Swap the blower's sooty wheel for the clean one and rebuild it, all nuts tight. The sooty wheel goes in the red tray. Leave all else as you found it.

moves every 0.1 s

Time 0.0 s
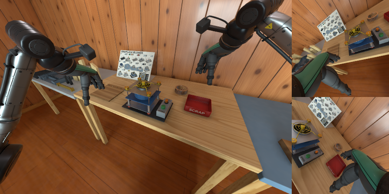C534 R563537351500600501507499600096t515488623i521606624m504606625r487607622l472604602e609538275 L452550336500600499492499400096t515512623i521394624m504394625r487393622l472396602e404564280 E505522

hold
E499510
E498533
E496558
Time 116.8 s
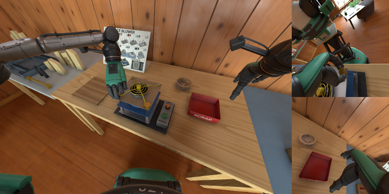C548 R591565324500600500562500579096t515488623i521606624m504606625r487607622l472604602e632533242 L470580330499600500481500598020t514471624i524437625m507436625r490460565l479461559e412523298 E504541

L499500500500459499500t502482495i499508498m499507498l501500497
L499499500501449499500i498509497m499509497r500500497e465499474
L499499500500445499500r500500497l501499497
L500499500500445499500
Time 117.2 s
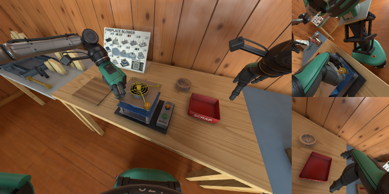C548 R591565325500600500562500579096t515488623i521606624m504606625r487607622l472604602e632533242 L470580330499600500419499558018t514470624i524437625m506436625r490460561l479460555e399523288 E504541

L500499501501445499500r500500497l500500498e466502463
L499499501501446499500l500500498
L499499501501447498500r500499497l500500498e475499464
L499499501501449498500
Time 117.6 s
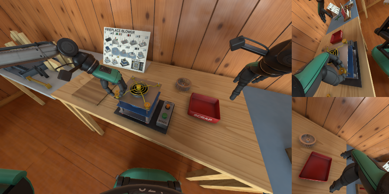C548 R591565324500600500562500579096t515488623i521606624m504606625r487607622l472604602e632533242 L470580329499600499402499482018t515469624i524437625m506436625r491459558l479460553e387523273 E504541

L499499501501453499500
L499499501501457499500i499510497r499499498l500499499
L499499501500458499500
L499500501500458500500
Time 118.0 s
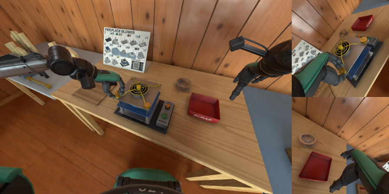C548 R591565324500600500562500579096t515488623i521606624m504606625r487607622l472604602e632533242 L470580329500600499433499426018t516469624i524437625m506436625r490458556l479459552e383524265 E504541

L500500501500457500500
L500499501500454500500t500485495r500499499l500499499
L499499501500450499500e520484529
L499500501501447499500
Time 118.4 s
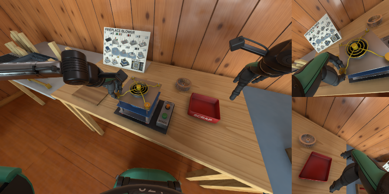C548 R591565324500600500562500579096t515488623i521606624m504606625r487607622l472604602e632533242 L470580329500600500497500400018t515470624i524437625m506436625r490457556l478458551e388519273 E504541

L500500501500446500500
L500500501499445500500e545485544
L499500500499445500500t501483495i498507498
L499500500500445500500e545488531
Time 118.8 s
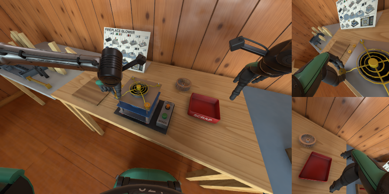C548 R591565324500600500562500579096t515488623i521606624m504606625r487607622l472604602e632533242 L470580330501600500570500429018t515471624i524438625m506437625r490457556l478458551e404514290 E504541

L500501499499445500500e546475522
L499500499499445500500e547468514
L499500499499448500500e538472507
L500500499499468500500
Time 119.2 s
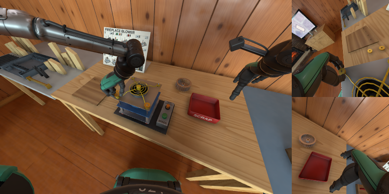C548 R591565324500600500562500579096t515488623i521606624m504606625r487607622l472604602e631533242 L470580330499600500600501497018t514471624i524438625m506437625r490457556l478458551e423503297 E504541

L500500499500489500500e508495501
L499500499500498499500
hold
Lt501487496i499506498m500506497
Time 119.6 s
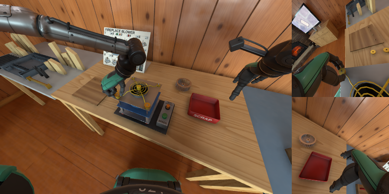C548 R591565324500600500562500579096t515488623i521606624m504606625r487607622l472604602e632533242 L470580330500600500600500502018t515470624i524438625m506437625r490457556l478458551e425502297 E504541

Lt500496499i500502499m500502499
L499500499500501500500t500501500i500499500m500499500
L500500499500502500500t500501500m500499500
L500500499500503500500t500501500i500498500m500498500
L500500500500509500500t500502500i500497500m500497500
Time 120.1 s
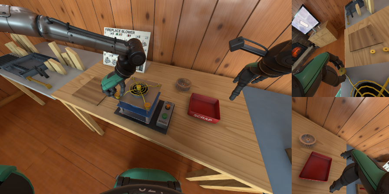C548 R591565324500600500562500579096t515488623i521606624m504606625r487607622l472604602e632533242 L470580330500600500600500500022t515473624i524437625m506435625r490457556l478458551e425502297 E504541

L500500500500518500500t500505500i500493500m500494500r500501502l500501501
L500499500500533500500t500506500r500503503
L499499500500547501500t500503500r500502506l500501504e475492484
L499499499500554501500r500501504l501501503
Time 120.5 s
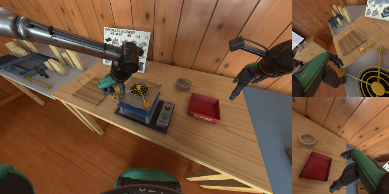C548 R591565324500600500562500579096t515488623i521606624m504606625r487607622l472604602e632533242 L470580330500600500589500454034t515478624i524430625m506429625r490460559l478459552e418500293 E504541

L500499499501555500500t500499500r500500503l501501506e460501474
L500499500501555500500r500499504
L500499500500555500500l500501504e448525466
L500500499500555500500r500500503l500500502e447541463
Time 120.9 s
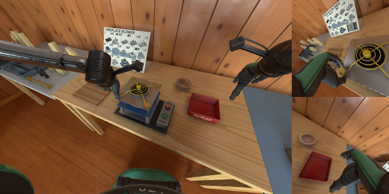C548 R591565324500600500562500579096t515488623i521606624m504606625r487607622l472604602e632533242 L470580330500600499527499404033t515477624i524429625m506429625r490459564l479461558e399505281 E504541

L498500500501554500500
L498499501501550500500r500501501
L499499500501546500500r500500501
L500500501500544500500
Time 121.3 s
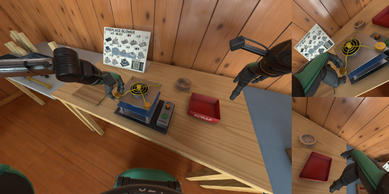C548 R591565324500600500562500579096t515488623i521606624m504606625r487607622l472604602e632533242 L470580329499600500453499412033t515477624i524429625m506429625r490460566l478461559e385517267 E504541

L500500501500542499500
L499499502500542499500e498510500
L499499502500543499500e502513509
L500500501499544500500
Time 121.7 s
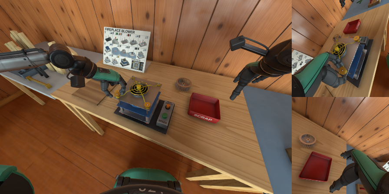C548 R591564324500600500562500579096t515488623i521606624m504606625r487607622l472604602e632533242 L470579329499600501410499457033t515477624i524429625m506429625r490460566l478461559e384521267 E504541

L500500501499547500500
L501499501499552500500
L501500500499554500500
L501500500499555500500
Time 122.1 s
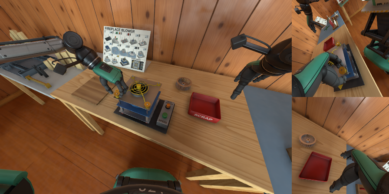C548 R591564324500600500562500579096t515488623i521606624m504606625r487607622l472604602e632532242 L470579329499600501405499530033t515477624i524429625m506429625r490460566l478461559e392522279 E504541

L501500500499555501500
L502499499499555501500e538500535
L501499499499555501500e539494530
L501500499500555501500e538491525
